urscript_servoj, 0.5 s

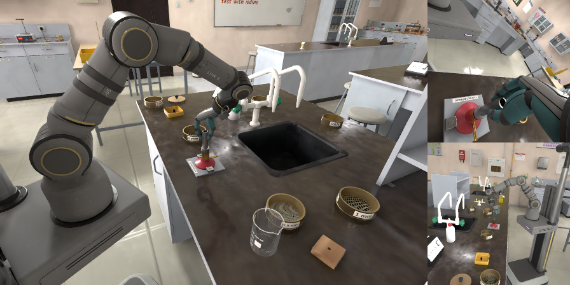R joints 27 32 9 90 27 79 -130, 448 -58 121, 0 -1 -100, -19 98 -1, 12, tips 12 26 104, 20 50 104, 5 51 104. Torso joints 569. Camera -61 -490 503, 68 52 -52, 62 -78 2
servoj([0.4794, 0.5610, 0.1534, 1.5697, 0.4710, 1.3856, -2.2735])
rq_move(216)
set_thumb([0.012, 0.026, 0.104])
set_index([0.020, 0.050, 0.104])
set_middle([0.005, 0.051, 0.104])
set_torso([0.569])

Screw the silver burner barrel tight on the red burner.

servoj([0.4633, 0.1462, 0.0939, 2.1650, 0.9308, 0.5788, -1.5887])
rq_move(254)
set_thumb([0.015, 0.040, 0.100])
set_index([0.019, 0.045, 0.102])
set_middle([0.005, 0.045, 0.102])
